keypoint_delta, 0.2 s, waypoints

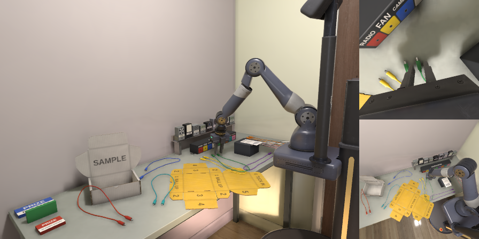R 218 521 1503, -7 98 18, 93 0 35, 26. Base. Camera 549, -1 20 98, 100 4 0

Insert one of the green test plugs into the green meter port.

R500513499501501501501501501
